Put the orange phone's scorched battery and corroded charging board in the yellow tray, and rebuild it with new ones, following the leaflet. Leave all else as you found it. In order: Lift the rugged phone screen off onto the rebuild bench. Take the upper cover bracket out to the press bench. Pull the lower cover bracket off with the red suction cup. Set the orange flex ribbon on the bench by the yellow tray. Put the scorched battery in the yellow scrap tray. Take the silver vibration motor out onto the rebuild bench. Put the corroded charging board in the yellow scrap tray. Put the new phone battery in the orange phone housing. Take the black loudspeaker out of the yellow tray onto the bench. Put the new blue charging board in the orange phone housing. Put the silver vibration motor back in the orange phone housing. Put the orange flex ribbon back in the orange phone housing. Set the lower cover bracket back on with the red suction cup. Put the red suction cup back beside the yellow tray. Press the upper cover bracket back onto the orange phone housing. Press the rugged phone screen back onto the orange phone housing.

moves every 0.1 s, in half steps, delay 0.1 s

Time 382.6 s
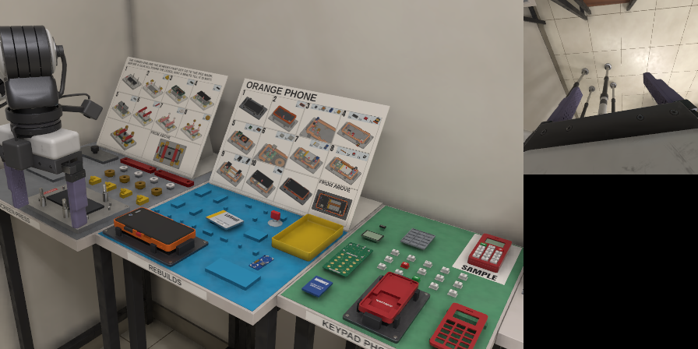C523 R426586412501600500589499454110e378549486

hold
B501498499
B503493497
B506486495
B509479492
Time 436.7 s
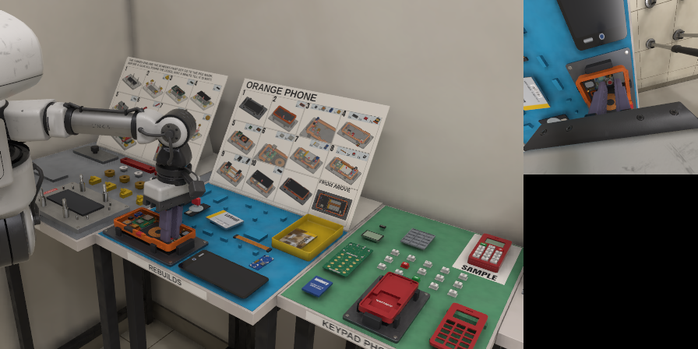C523 R457630473491600497440492420014e372572477

R500502500500500500496
hold
R500502500500500500497
hold
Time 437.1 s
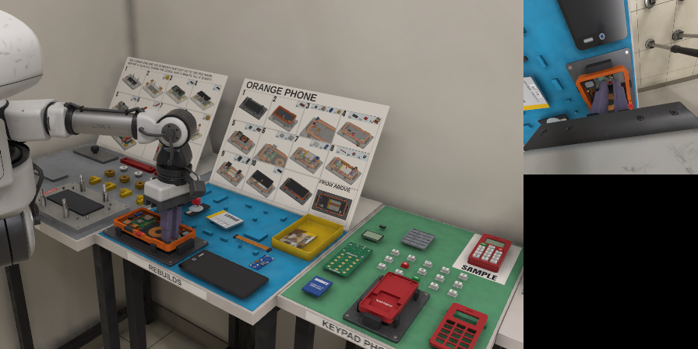C523 R457630473491600497441492420010e372572478

hold
hold
R500492502
R502480500
R512462501
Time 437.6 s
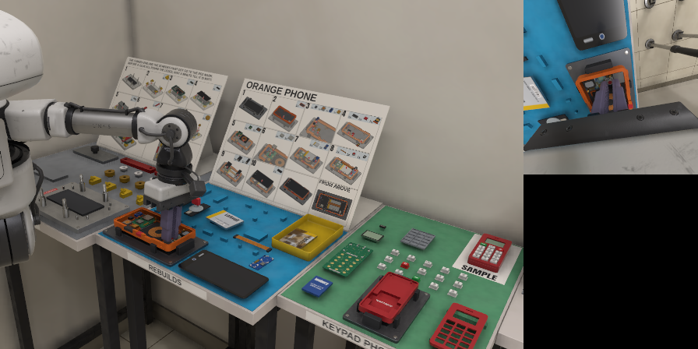C523 R457630473491600497441492420009e372572478

R526452502e527468507
R558464508
R587484513
R602500512
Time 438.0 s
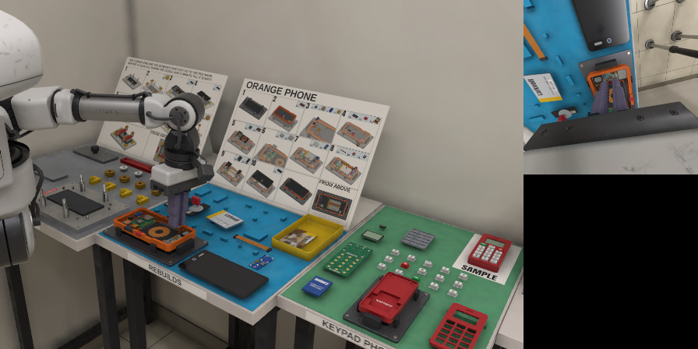C523 R463622474491600497441492420009e378567479

R596510511
R568532508e564510516
R536554505
R514560503
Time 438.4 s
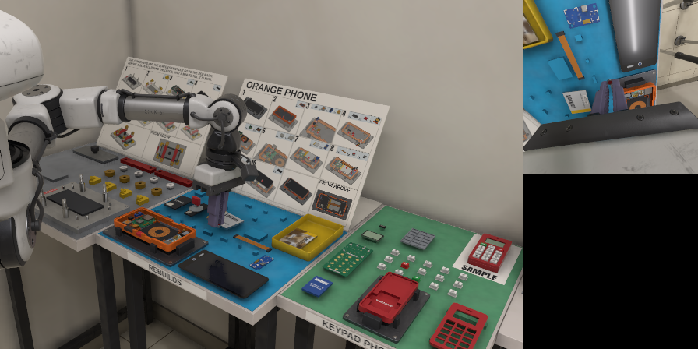C523 R482624476490599497441491420009e397568485

R504554501
R500538500
R498524500
hold
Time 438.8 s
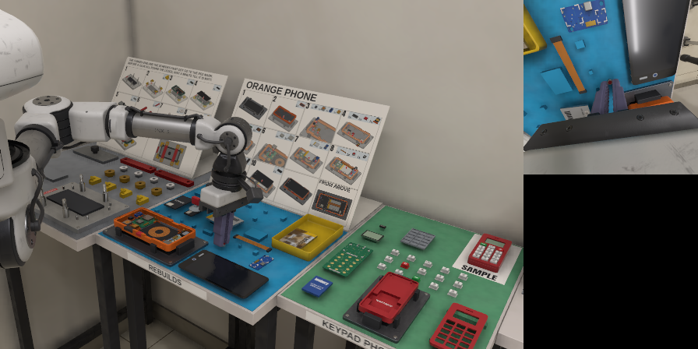C523 R483635476490599497441492420009e399574486

R500504500
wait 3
R500504500
hold
hold
R500504500500500500507
hold
hold
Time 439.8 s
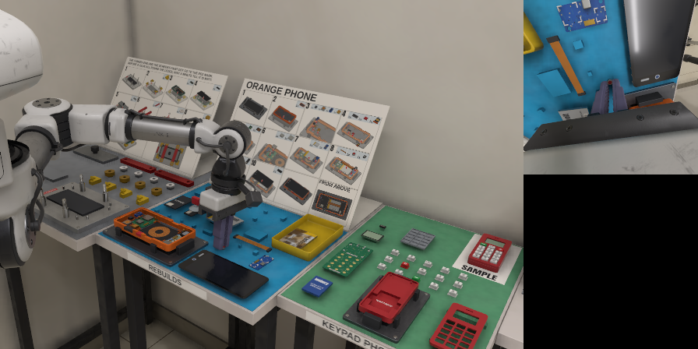C523 R483636476491600497441492420009e398574486

hold
hold
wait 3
R500490500
R500476500e500482498
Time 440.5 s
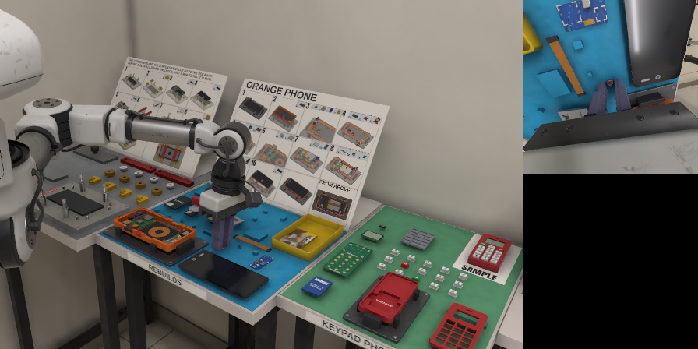C523 R483637476491600497441492420016e398574486

R500454500e501470496
R496440499e495466495
R470446495507500506500
R443458490514500510492
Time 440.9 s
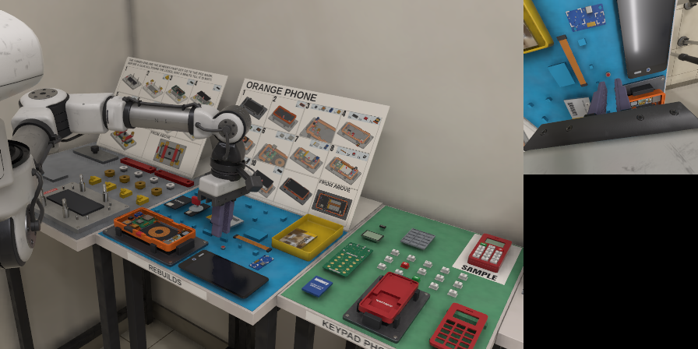C523 R482627476491600497441492420016e398569485

R415478486521502515500
R405494485522502518500
R421510487519500515500e459470482
R449518492512500509500
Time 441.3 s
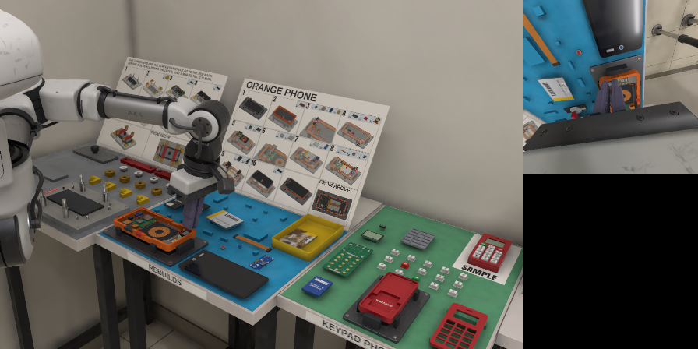C523 R465623474481597512441498419005e389562482

R476514496507500506500
hold
R500500500
hold
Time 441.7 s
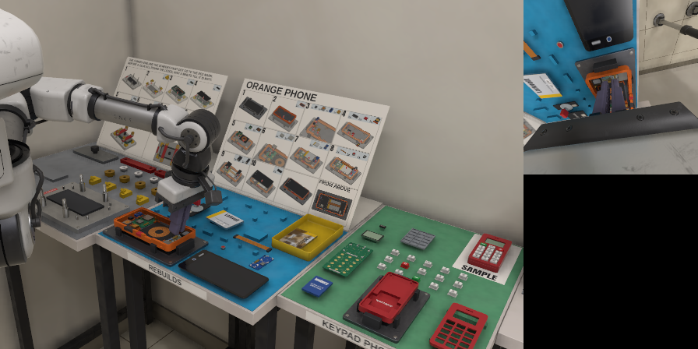C523 R461625473478596516441500419005e386559480

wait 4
R495510505
R490518508
R487520509
R490516508
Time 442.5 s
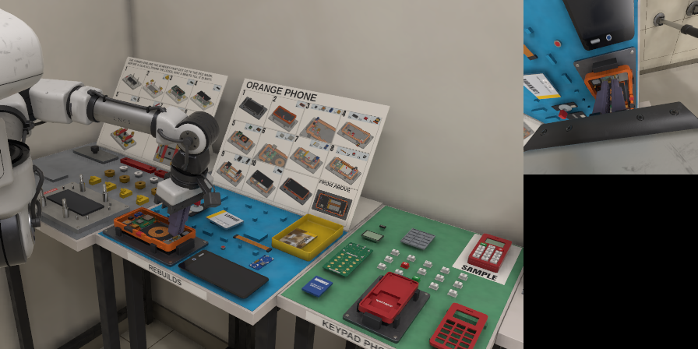C523 R460627474477596516441500419005e385560480

R495510505
hold
hold
hold
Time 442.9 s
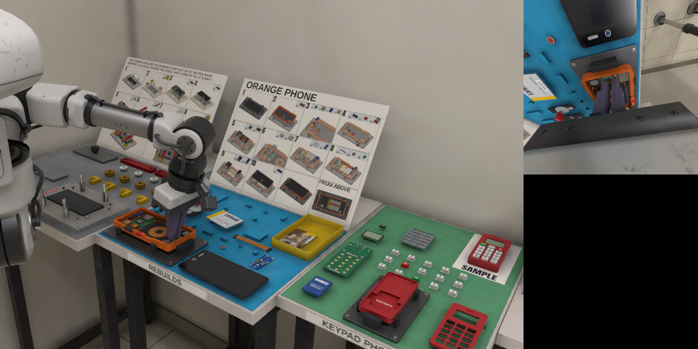C523 R459629475478596516441500419005e383562480

R500502500
R500506500
R500510500
R500508500
R500504500
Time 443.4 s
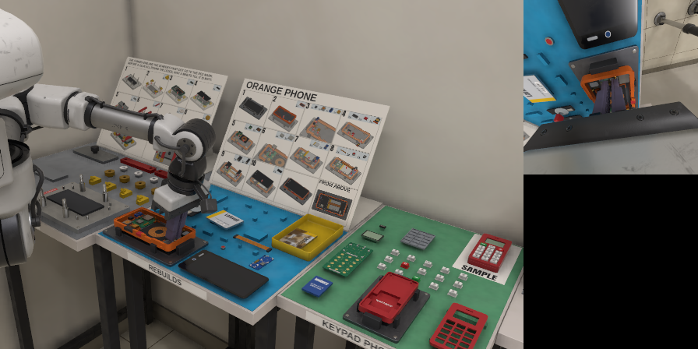C523 R458630475478596516441500419005e383562480

R500504500
hold
hold
R500504500500500500495
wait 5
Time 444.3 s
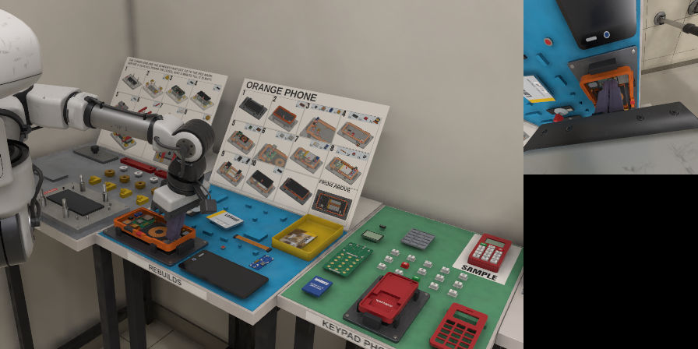C523 R458630474477596517441500419000e383562480

hold
R500504500
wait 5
R500496500
R500488500
R500480500
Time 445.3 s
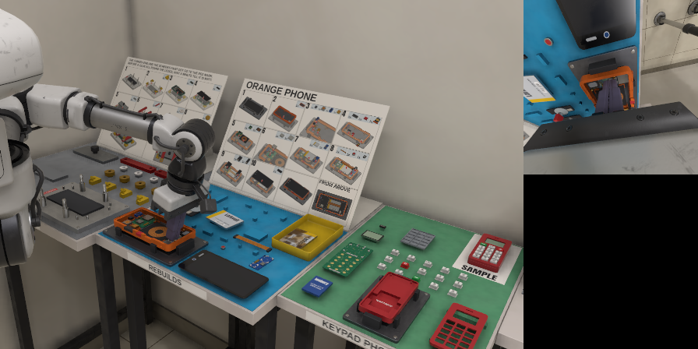C523 R458630474478596517441500419000e383562480

R502474500
R516462500e515476497
R535456500e534472502
R565468501e563482513
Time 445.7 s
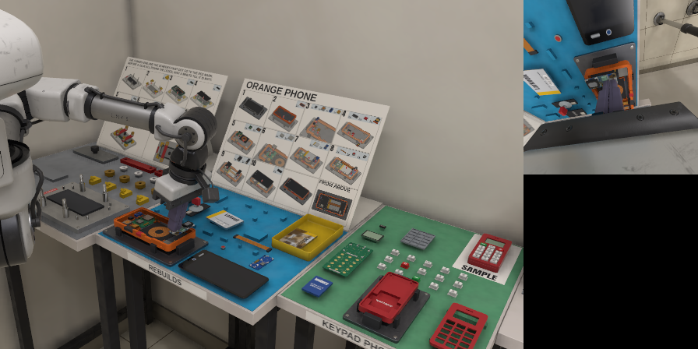C523 R460623474478596516441500419000e384560480

R592486502e592496520
R607498501e611502519
R609500500500502500500e610504512
R609500502e608506505
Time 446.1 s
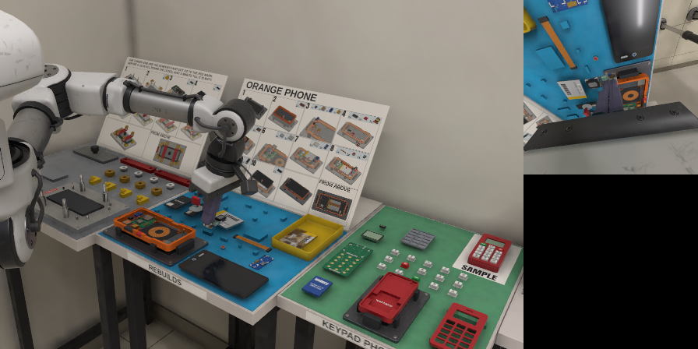C523 R479620475477596516441500419000e401558483

R611500502e605508499
R611500502e605508492
R611502502500500498500e604510486
R611502502e602510479
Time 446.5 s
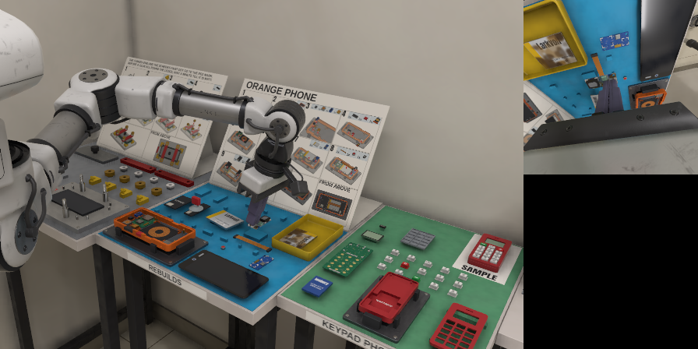C523 R502620475477596516440499420000e424559483

R609504502
R597512501
R578526502
R547538503
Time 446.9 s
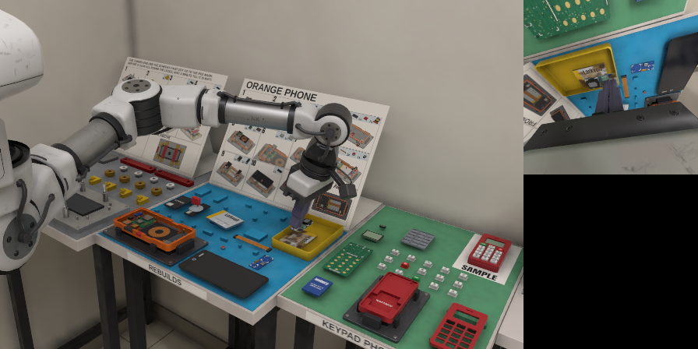C523 R523622475477596516440499420000e445562478

R518540502
R501526502
hold
R500502500
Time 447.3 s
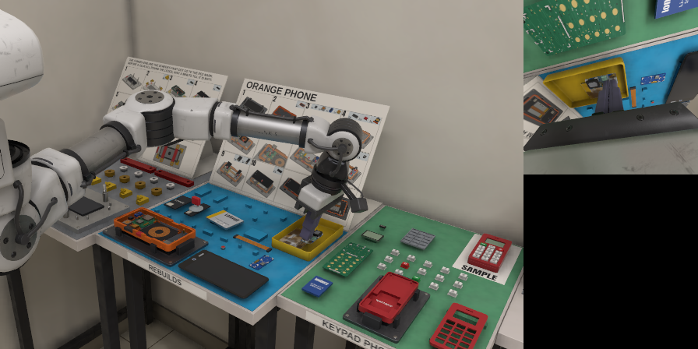C523 R527628475477596517440500420000e450567476

hold
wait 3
R500500502
Re498494500
hold
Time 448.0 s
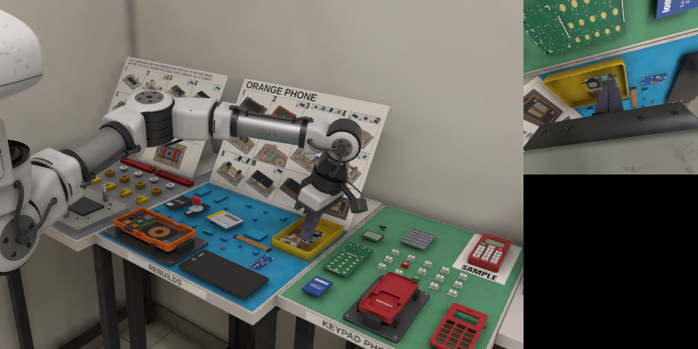C523 R527628475478596517440500420000e450567476

hold
hold
R500514502
R500526502
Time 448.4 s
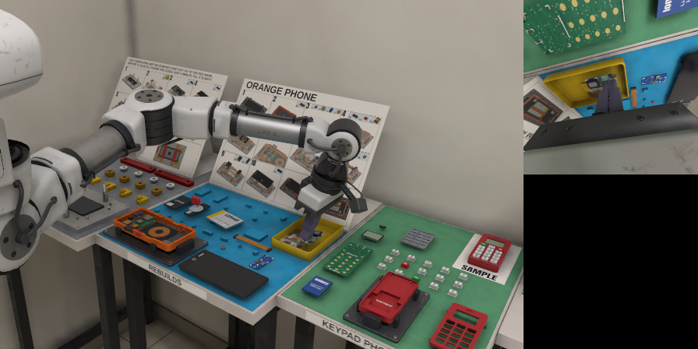C523 R527628475478596517440500420000e450566476

R501530502498498500500
R501524502
R502518500
R500512500
